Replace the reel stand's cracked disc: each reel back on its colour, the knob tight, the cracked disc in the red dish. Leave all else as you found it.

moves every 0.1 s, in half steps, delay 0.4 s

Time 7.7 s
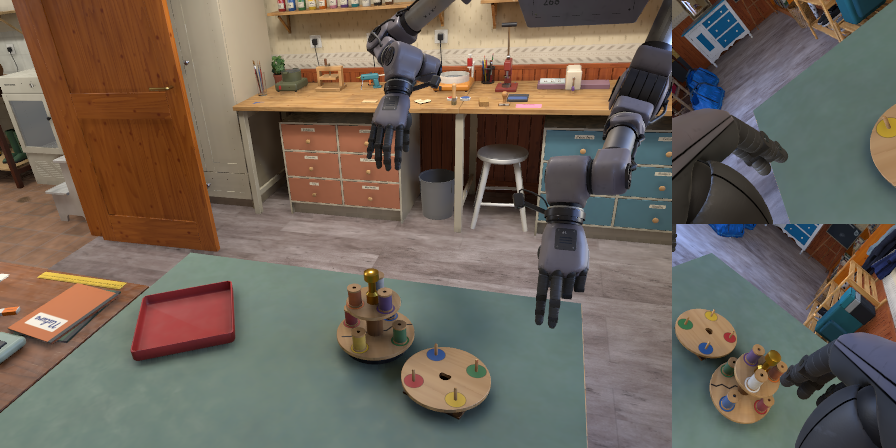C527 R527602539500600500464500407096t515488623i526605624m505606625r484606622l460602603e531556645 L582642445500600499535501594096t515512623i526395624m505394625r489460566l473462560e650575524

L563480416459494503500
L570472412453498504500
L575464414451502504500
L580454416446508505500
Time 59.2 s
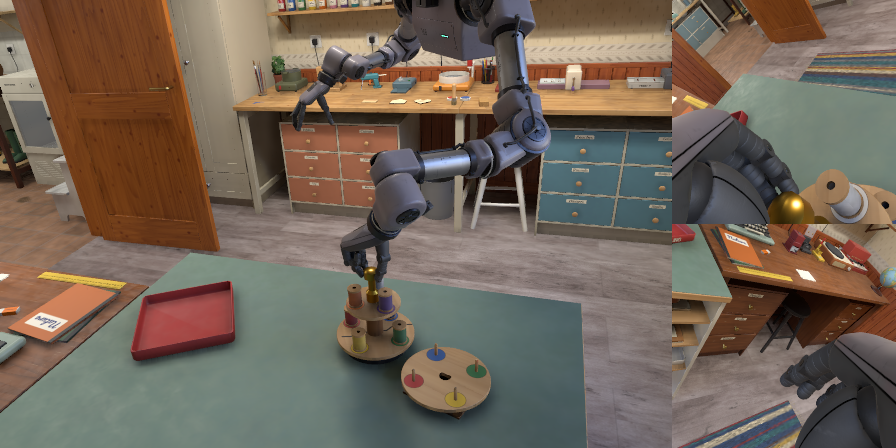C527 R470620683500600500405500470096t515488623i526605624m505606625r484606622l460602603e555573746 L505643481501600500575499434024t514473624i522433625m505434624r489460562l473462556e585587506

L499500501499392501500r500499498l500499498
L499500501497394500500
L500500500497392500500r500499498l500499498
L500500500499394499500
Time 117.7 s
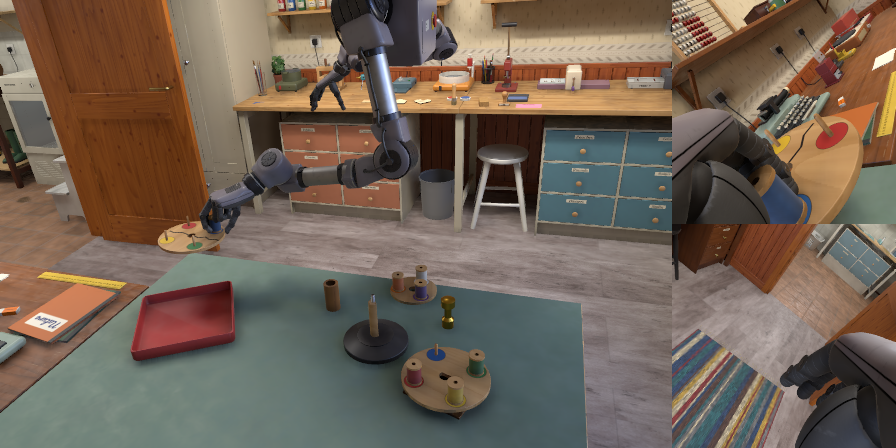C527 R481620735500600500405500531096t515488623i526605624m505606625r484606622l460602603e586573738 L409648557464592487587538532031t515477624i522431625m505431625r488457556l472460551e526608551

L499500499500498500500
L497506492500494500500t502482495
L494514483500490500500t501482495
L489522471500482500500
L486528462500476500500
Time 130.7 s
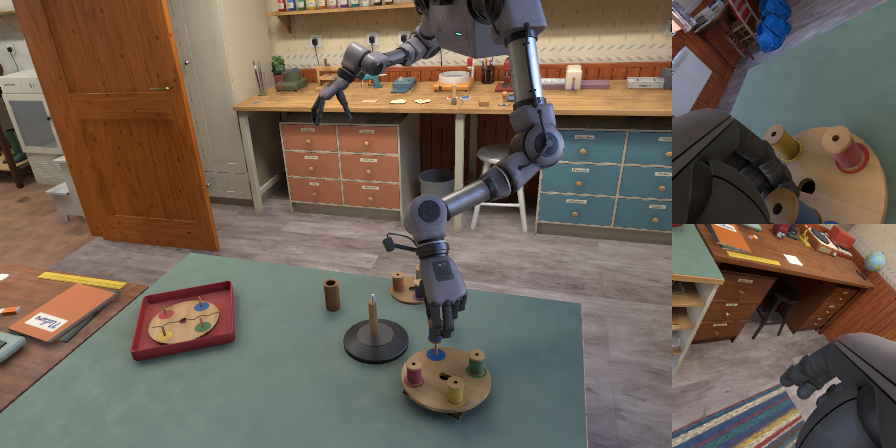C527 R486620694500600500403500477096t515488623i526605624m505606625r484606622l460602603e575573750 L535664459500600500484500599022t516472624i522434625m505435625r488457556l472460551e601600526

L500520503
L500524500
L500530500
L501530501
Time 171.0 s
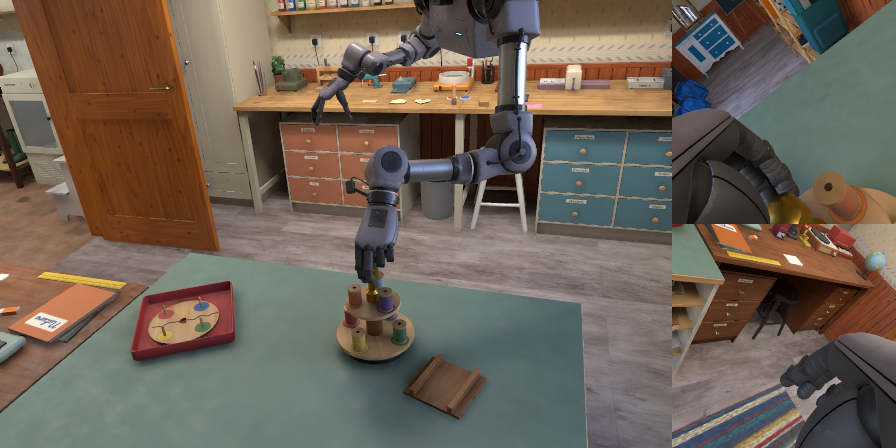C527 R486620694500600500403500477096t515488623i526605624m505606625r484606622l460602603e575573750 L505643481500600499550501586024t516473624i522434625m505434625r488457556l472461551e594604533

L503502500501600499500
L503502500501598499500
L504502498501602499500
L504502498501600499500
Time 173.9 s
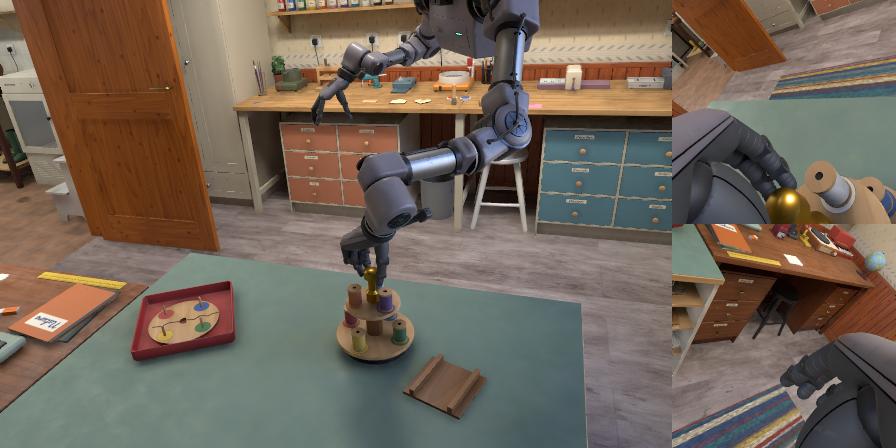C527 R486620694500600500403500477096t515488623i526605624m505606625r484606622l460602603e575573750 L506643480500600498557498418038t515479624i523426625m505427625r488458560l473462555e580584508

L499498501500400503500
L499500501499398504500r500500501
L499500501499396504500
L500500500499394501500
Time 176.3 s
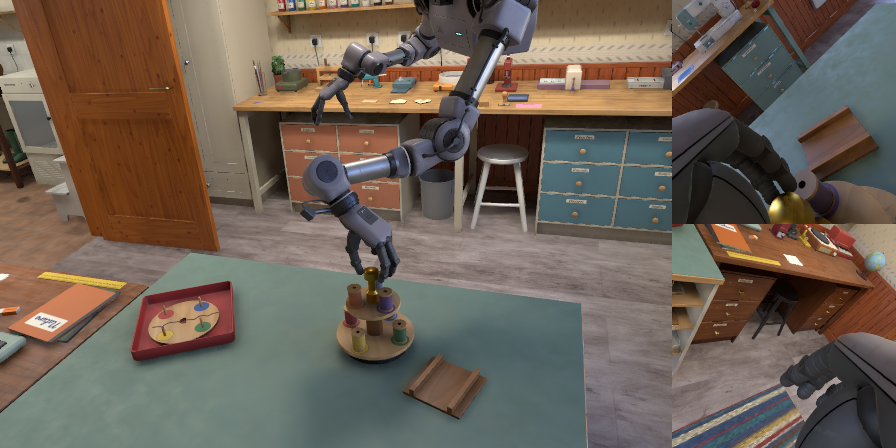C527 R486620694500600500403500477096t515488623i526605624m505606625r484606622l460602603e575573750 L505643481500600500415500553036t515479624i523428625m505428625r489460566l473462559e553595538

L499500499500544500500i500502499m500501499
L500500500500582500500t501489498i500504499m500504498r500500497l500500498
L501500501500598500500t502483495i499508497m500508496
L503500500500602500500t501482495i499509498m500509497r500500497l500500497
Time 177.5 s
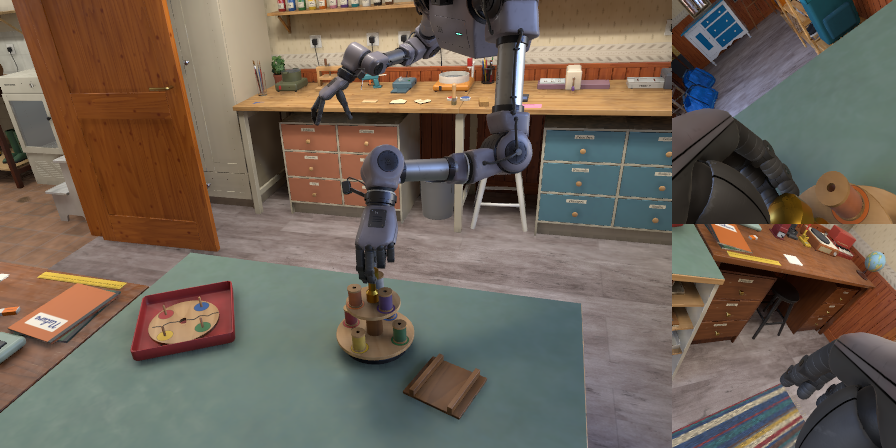C527 R486620694500600500403500477096t515488623i526605624m505606625r484606622l460602603e575573750 L505643481500600500546500589025t516474624i522434625m505435625r489460560l473462555e592604533

L501500499503602500500r500499499l500499498
L500500497503604500500
L501500496503602500500
L501500496503600500500
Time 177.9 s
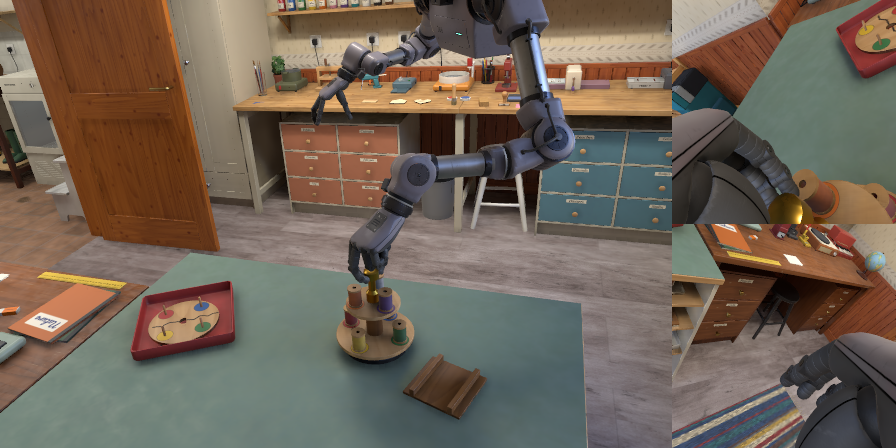C527 R486620694500600500403500477096t515488623i526605624m505606625r484606622l460602603e575573750 L505643481500600499595500531025t515474624i522434625m505434625r488459557l473461553e605593516

L500500497503602500500
L500500497501602499500
L500500497501604499500
L500500497501602499500
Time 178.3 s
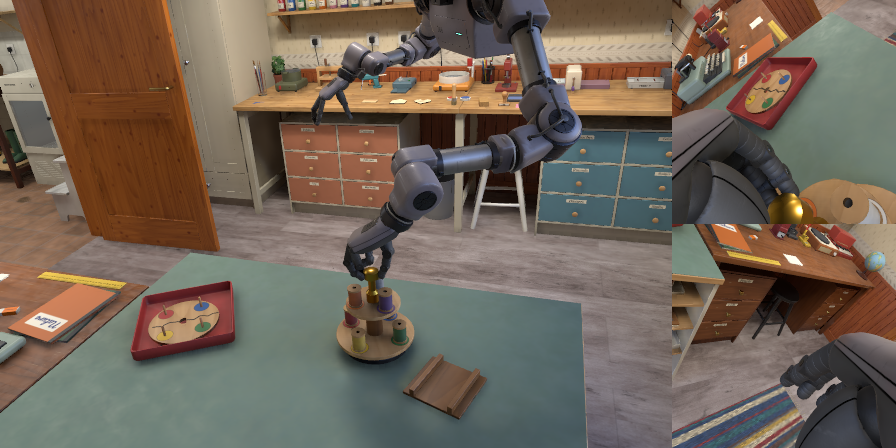C527 R486620694500600500403500477096t515488623i526605624m505606625r484606622l460602603e575573750 L505643481500600499590499456024t515473624i522434625m505435625r488458556l472461551e596585506

L499500499501604499500
L499498499500598497500t499483495i499511497r500499499l500499500
L499496501500562497500
hold
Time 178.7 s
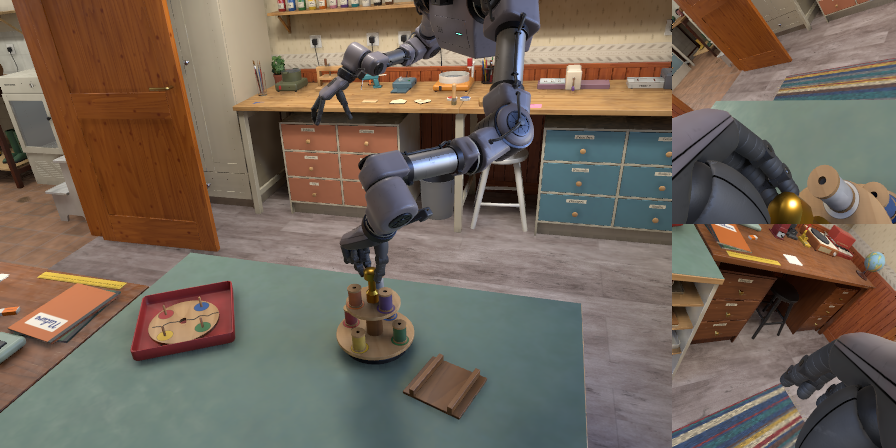C527 R486620694500600500403500477096t515488623i526605624m505606625r484606622l460602603e575573750 L505643481499600500534500406024t516473624i522433626m505434625r488458556l472461551e569582509

hold
L499498501
hold
hold
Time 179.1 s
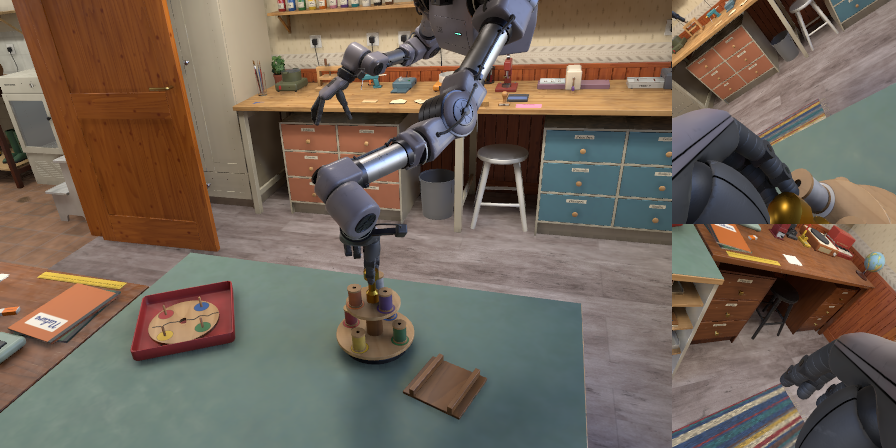C527 R486620694500600500403500477096t515488623i526605624m505606625r484606622l460602603e575573750 L505643481499600500488500401025t515473624i522433625m505434625r488457555l472460551e550575514

Lt500486496i500507498m500507497
L499498501500498500500t500495499i500502499m500502499
Lt500501500i500499500m500499500
L499498499500494500500
L499500499500476500500i500499500m500499500
L499500499500454500500t500500499i500499500m500499500
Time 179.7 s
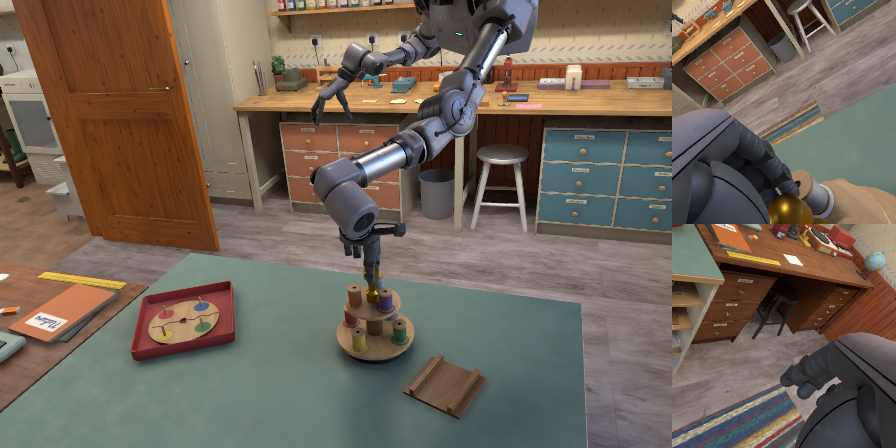C527 R486620694500600500403500477096t515488623i526605624m505606625r484606622l460602603e575573750 L505643481500600500488500401025t515474624i522434625m505434625r488457555l472460551e550575514

L503502497500428500500t500502500i500497500m500497500
L501502499500406500500t500505500i501494500m500494500r500501503l500501502
L503500500500398500500r500503506l500501504
L501498501500396503500t500502501i500498500r500502507l500501504
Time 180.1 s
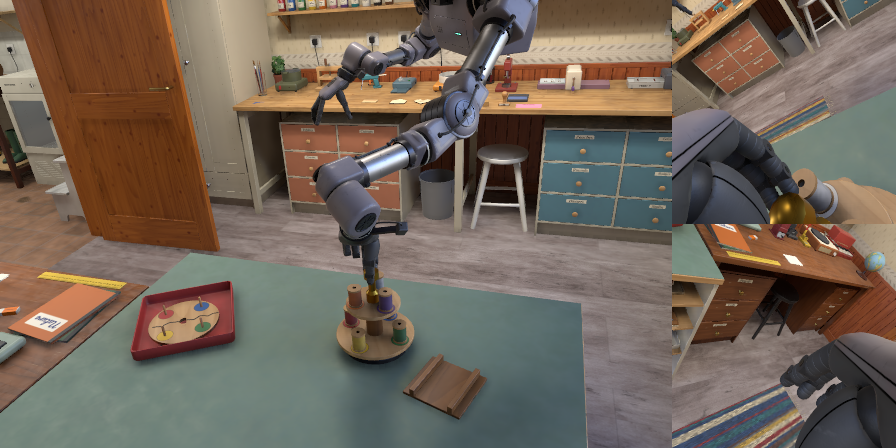C527 R486620694500600500403500477096t515488623i526605624m505606625r484606622l460602603e575573750 L505643481500600500501500400029t515476624i522431625m505433625r488457555l472460551e557578512

L501500501500394503500r500502506l500501505
L501502501500394503500r500500505l500501504
L499500501500398503500l500501503
L499498501499400504500r500500502l500501502
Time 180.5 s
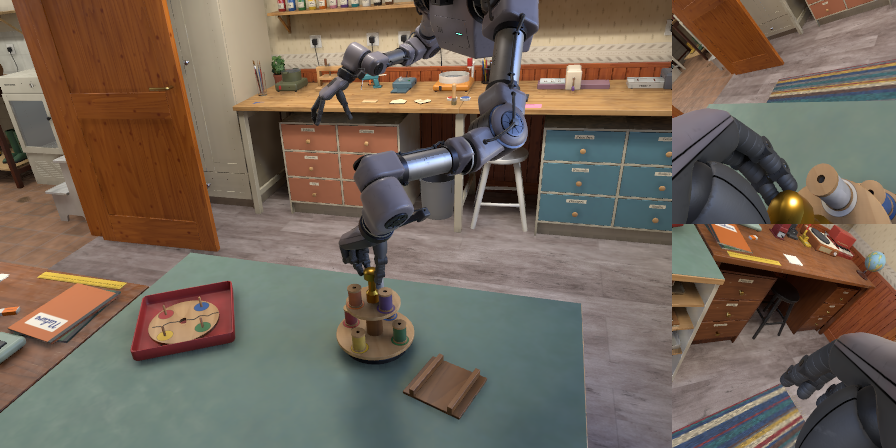C527 R486620694500600500403500477096t515488623i526605624m505606625r484606622l460602603e575573750 L505643480502600499564498424038t515480624i523426625m505427625r488459559l472461554e586585507

L497500500499398504500
L500500500499398501500
L500500500497396500500
L499500499497396500500
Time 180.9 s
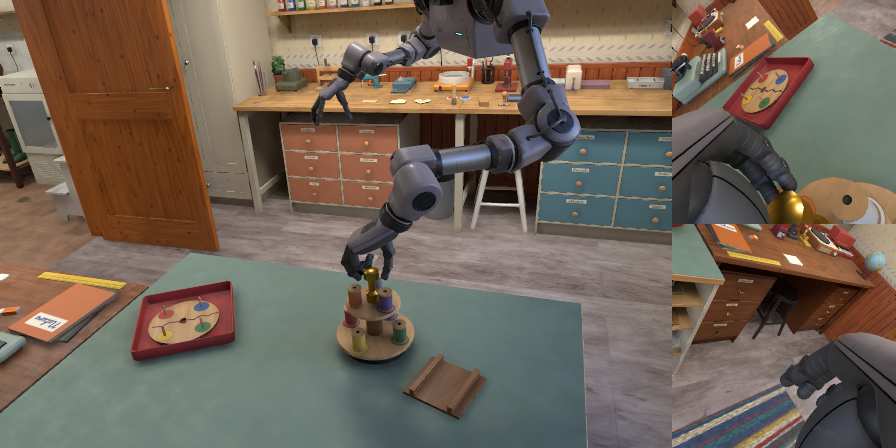C527 R486620694500600500403500477096t515488623i526605624m505606625r484606622l460602603e575573750 L506643481502600500600498491038t515479625i523426625m505426625r489460565l473462558e604588510

L499500499497394500500
L499500499499394499500
L499500499497396497500
L500500500497394497500
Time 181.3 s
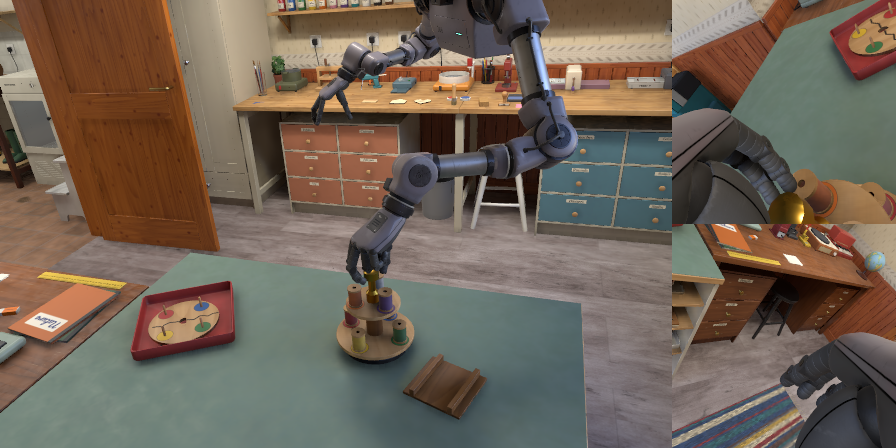C527 R486620694500600500403500477096t515488623i526605624m505606625r484606622l460602603e575573750 L506643481500600501584499554038t515479625i523426625m505426625r489460566l473462559e603597521

L499500501499394499500
L500500500500396497500
L499500499498396496500
L499498499498400496500
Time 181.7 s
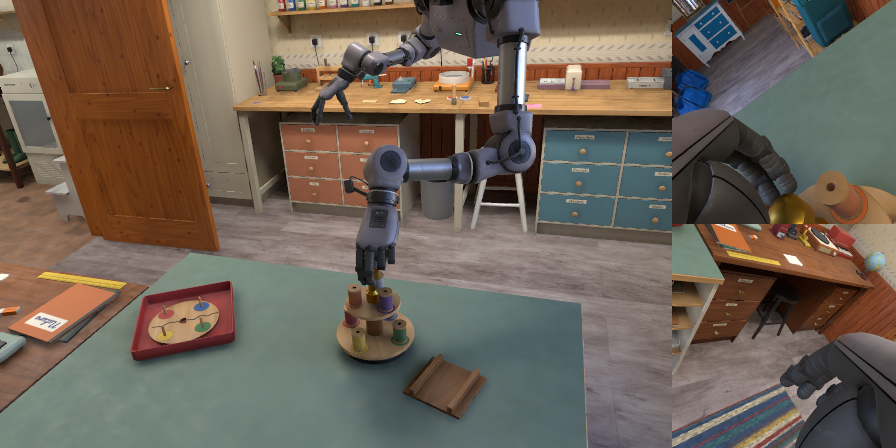C527 R486620694500600500403500477096t515488623i526605624m505606625r484606622l460602603e575573750 L505643481499600501511499599038t515479625i523426625m505426625r489460566l473462559e580605539

L499498501500422497500
L501498501500448497500
L503500500500474497500
hold
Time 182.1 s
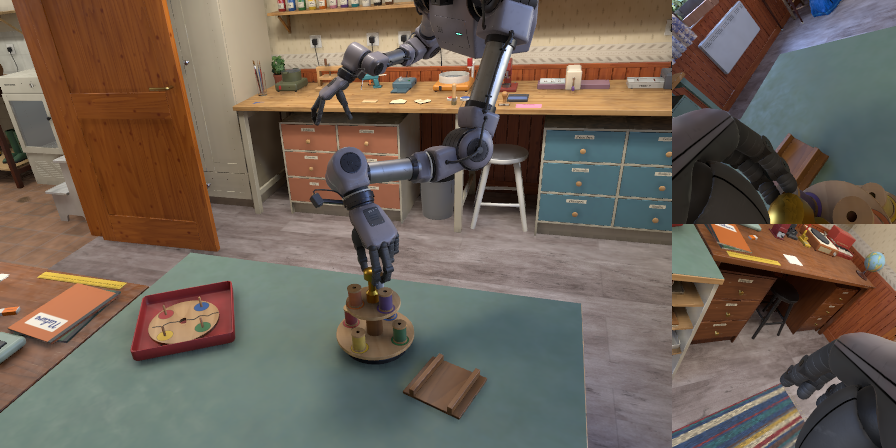C527 R486620694500600500403500477096t515488623i526605624m505606625r484606622l460602603e575573750 L505643481499600500438499578038t515479625i523426625m505426625r489460566l473462559e559599540

hold
hold
Lt500495500i500504500m500503500
Lt500493500i499505500m500505500
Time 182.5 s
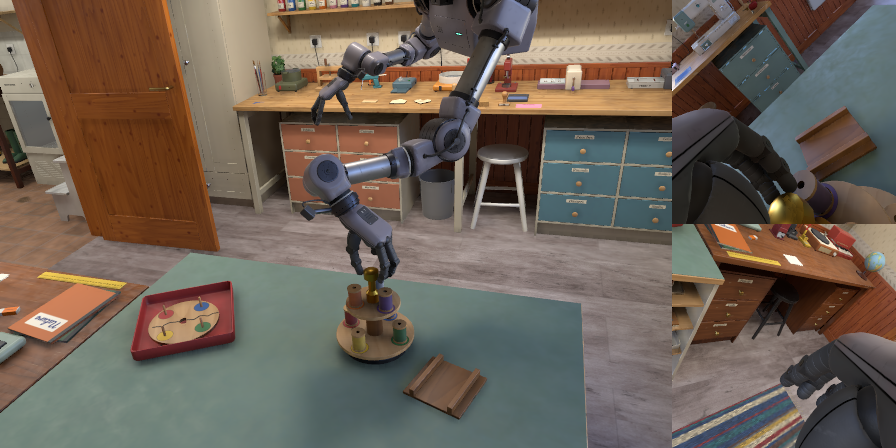C527 R486620694500600500403500477096t515488623i526605624m505606625r484606622l460602603e575573750 L505643481500600500415500553038t515479625i523426625m505426625r489460566l473462559e552595538

Li499506500m500505500
L500500500500502500500t500499500i499506500m500505500
Lt501497499i500501500m500501500
L500500500500508500500t501489498i500504499m500503499r500500499l500500499
L500502500500542500500t502481495i500506498m500506497r500500497l500500497
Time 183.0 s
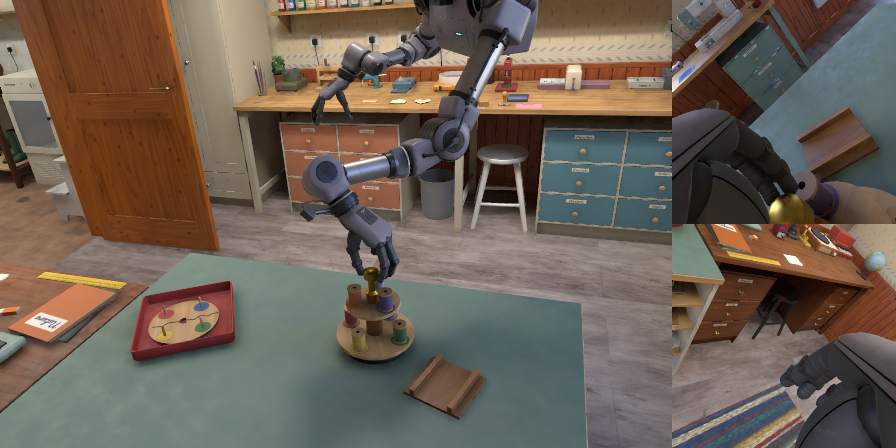C527 R486620694500600500403500477096t515488623i526605624m505606625r484606622l460602603e575573750 L505643481500600500415500553032t515476625i523429626m505429625r489460566l473462559e552594538

L501502501500580500500t502478493i499509497m500508496
L503500500500598500500r500500497
L503500497500604500500t501479494i499511497m500509497r500500497l500500498
L503500497500604500500t501480494l500500498
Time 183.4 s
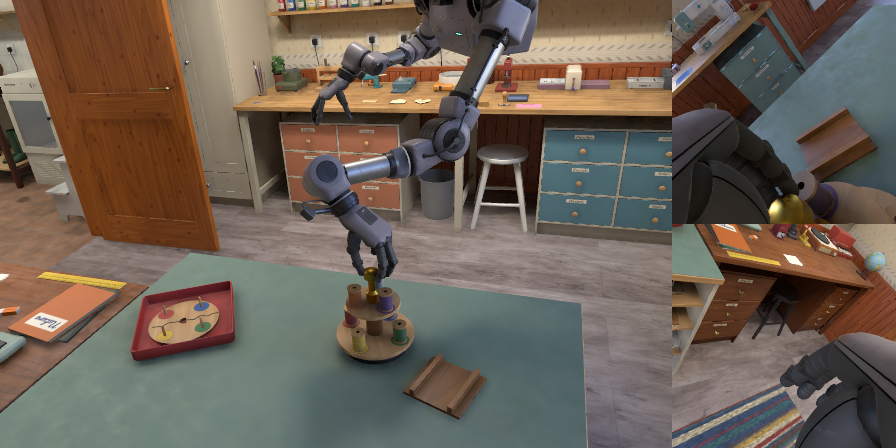C527 R486620694500600500403500477096t515488623i526605624m505606625r484606622l460602603e575573750 L505643481500600500417500555027t515475625i522432626m505432625r489460566l473462559e553595539

L501500499500604500500t501479494r500500497l500500498
L501500499501604501500r500499497l500499498
L503500497501604501500
L503500497500602503500r500499498l500499498
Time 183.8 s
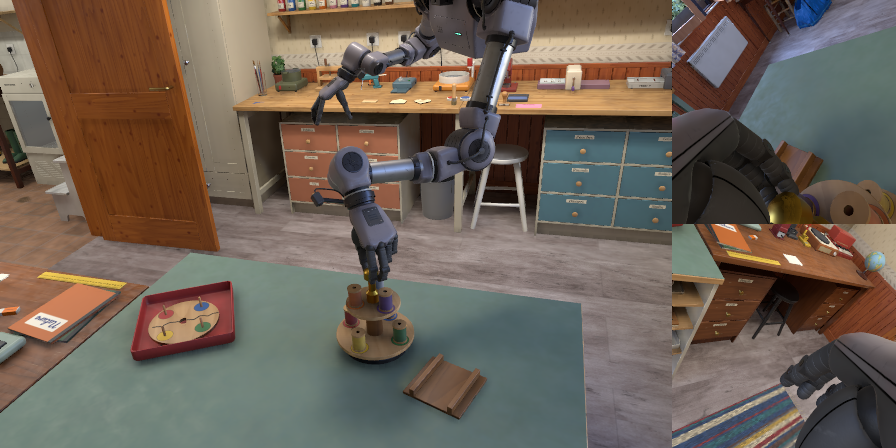C527 R486620694500600500403500477096t515488623i526605624m505606625r484606622l460602603e575573750 L505643481500600500479500598025t515473624i522433625m505433624r489460561l473462556e576605541

L501500499500602503500
L500500497501602501500r500499498l500499498
L500500497501604501500
L500500497501604501500
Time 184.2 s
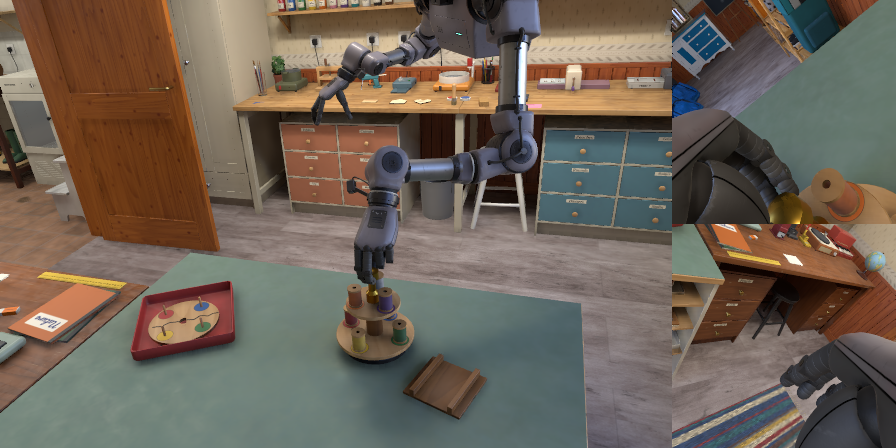C527 R486620694500600500403500477096t515488623i526605624m505606625r484606622l460602603e575573750 L505643481501600500555499584025t515473624i522433625m505434625r488459558l473461553e597602529

L500500497501602501500
L500500497503600500500
L500500497503600500500
L500500497501604501500
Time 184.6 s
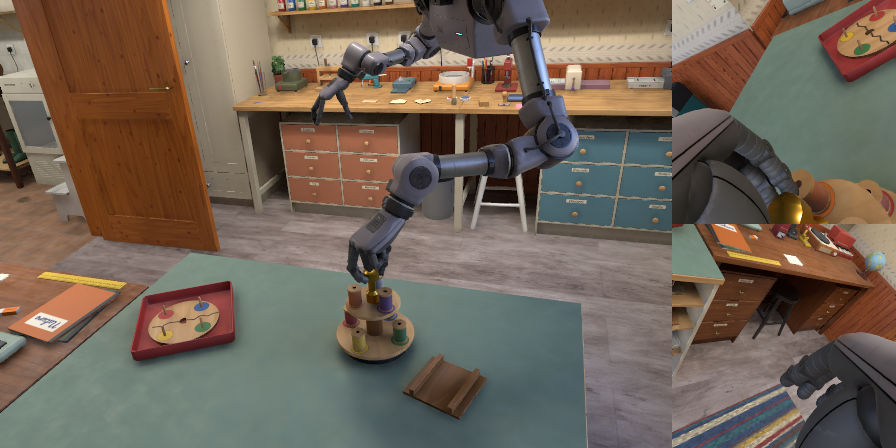C527 R486620694500600500403500477096t515488623i526605624m505606625r484606622l460602603e575573750 L505643481501600500598499521024t515473624i522433625m505433625r488458556l472460551e605590512

L500500497501606501500
L499500499501604499500
L499500499501602499500
L497500500501602499500
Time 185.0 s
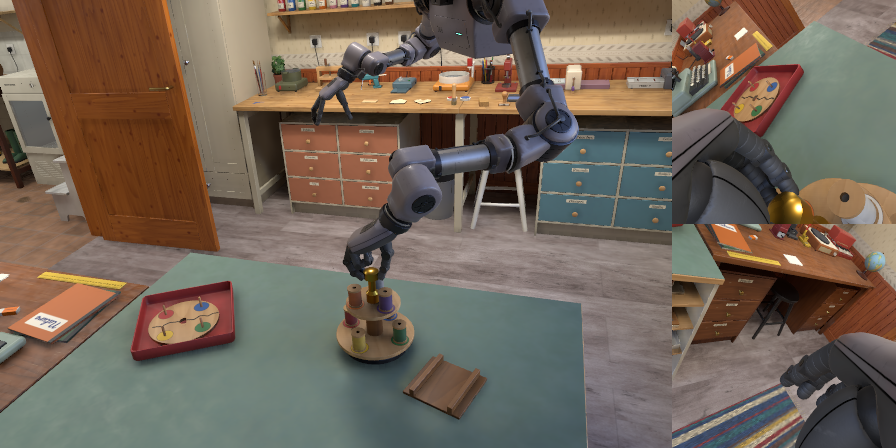C527 R486620694500600500403500477096t515488623i526605624m505606625r484606622l460602603e575573750 L506643481501600500590499457024t515473624i522433625m505433625r488458556l472460551e596585507

L499498501500596497500
L499498504500560497500t500481494i499512497m500510497r500499500l500499500
L499498504501524499500
hold
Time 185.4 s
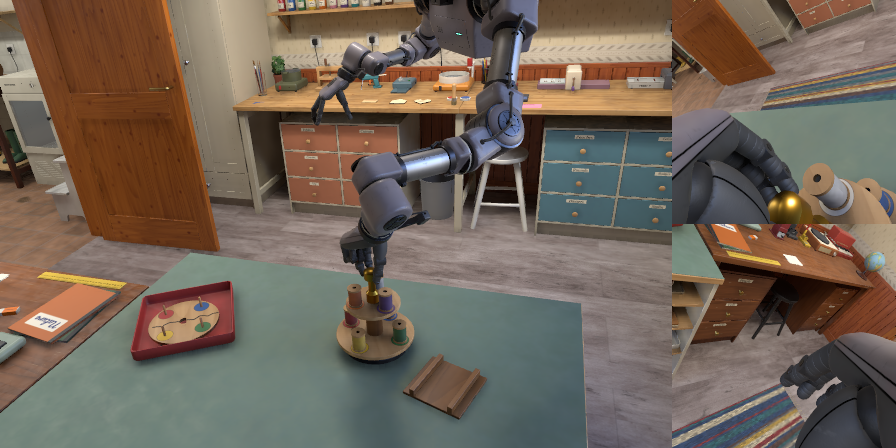C527 R486620694500600500403500477096t515488623i526605624m505606625r484606622l460602603e575573750 L506643480499600500533500406024t515472624i522432625m505433625r488458556l472460551e569582509

Lt500483495i499509498m500508498
Lt501486496i500507498m500506498
L499498501500498500500t500495499i500502499m500502499
Lt501500500i500499500m500499500
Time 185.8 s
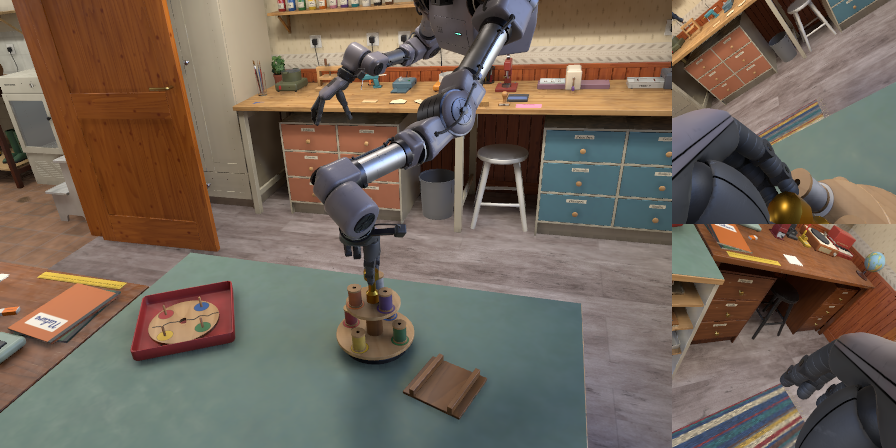C527 R486620694500600500403500477096t515488623i526605624m505606625r484606622l460602603e575573750 L505643480499600500487500401024t514472624i522433625m505433625r488457556l472460551e549574514

L499498501500496500500t500500499
L499500501500492500500t500500499i500499500m500499500
L500502500499476499500i500499500m500499500
L500500500500454500500t500502500i500497500m500497500
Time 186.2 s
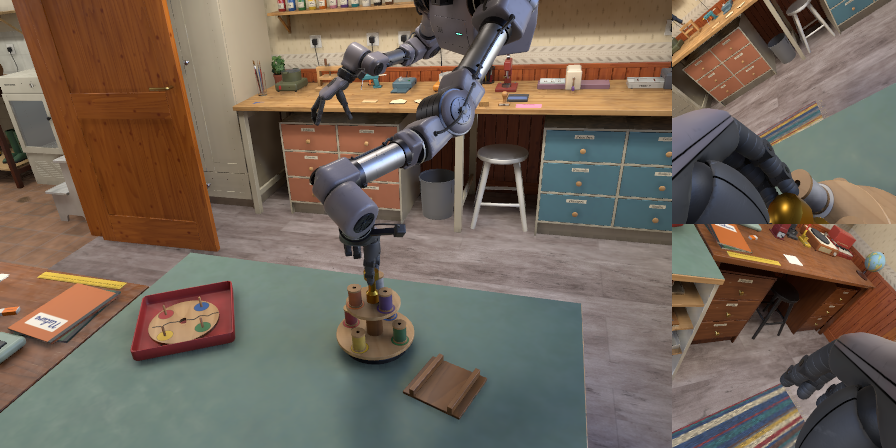C527 R486620694500600500403500477096t515488623i526605624m505606625r484606622l460602603e575573750 L505643481500600500488500401026t514474625i522432625m505433625r488457556l472460551e549574514

L503502497500428500500t500506500i501494500m500494500r500501503l500501502
L503502497500406500500i500496500m500496500r500501505l501502505
L503500500500396500500t501503500r500501505l501502506
L501498501500396503500r500501505l500502505
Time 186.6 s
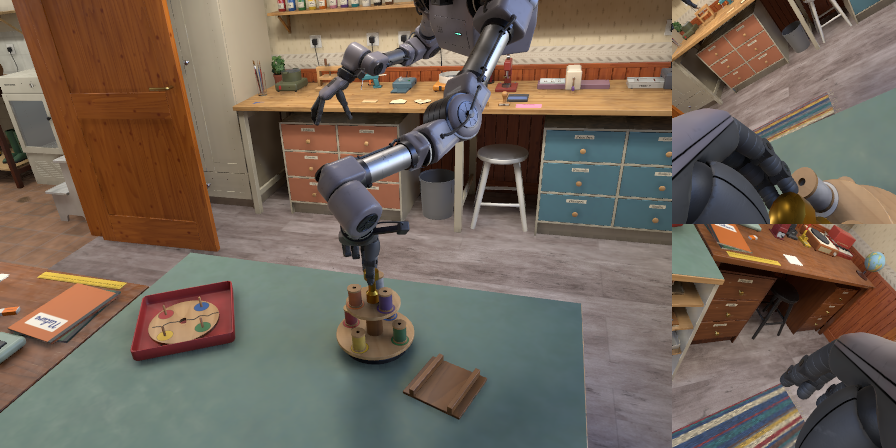C527 R486620694500600500403500477096t515488623i526605624m505606625r484606622l460602603e575573750 L505643481500600499501499400029t514475624i522431625m505431625r488457556l472460551e552576513

L499500501500398503500r500501505l500501503
L500500500500398503500r500502504l500500502
L500500500499398504500
L499500501499398504500l500500501
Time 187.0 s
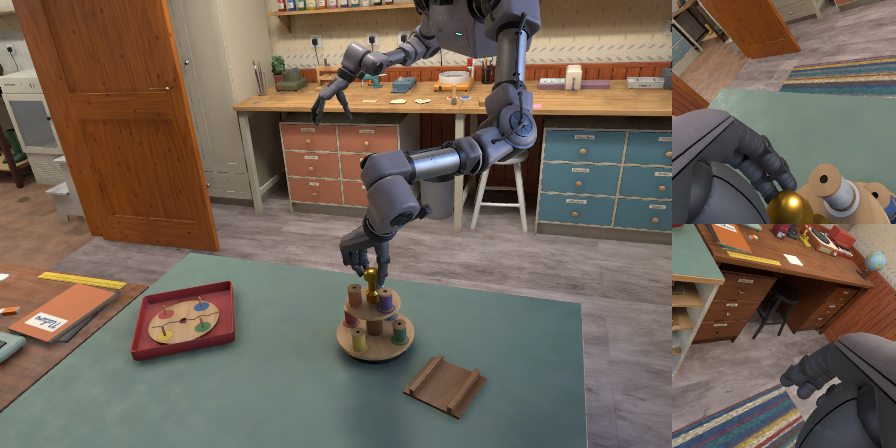C527 R486620694500600500403500477096t515488623i526605624m505606625r484606622l460602603e575573750 L506643480502600499565498424039t515480624i523426625m505427625r488458561l473462556e578584508

L497500503500400503500
L499498501499398501500
L499498499497396500500
L499500499497394500500
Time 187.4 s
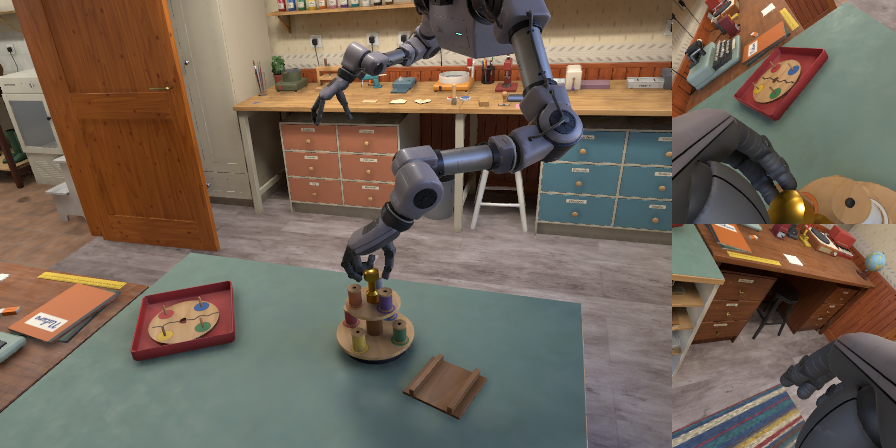C527 R486620694500600500403500477096t515488623i526605624m505606625r484606622l460602603e575573750 L506643481501600500600499500039t515480624i523426625m505427625r489460566l473462559e604588510

L499500499497396500500
L499500499496396499500
L499500499497396497500
L500500500499396499500
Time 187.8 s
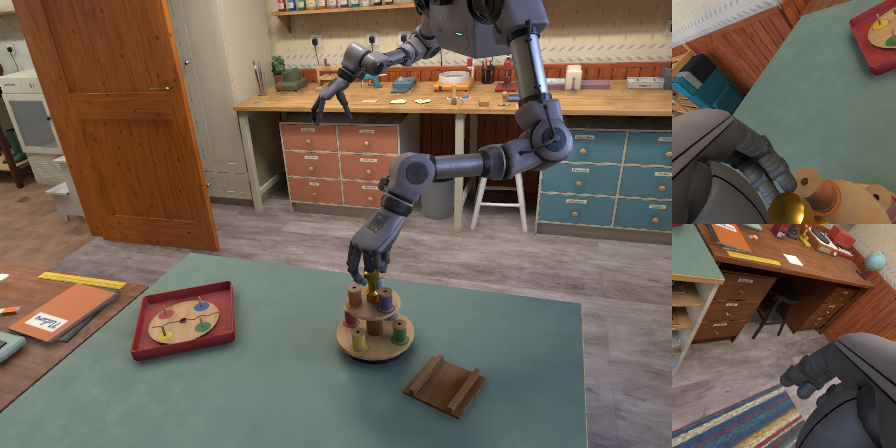C527 R486620694500600500403500477096t515488623i526605624m505606625r484606622l460602603e575573750 L505643481500600502571499570039t515480624i523426625m505427625r489460566l473462559e600600526

L500498500497398497500
L500500500498396496500
L497500500500396497500
L499498499499398499500
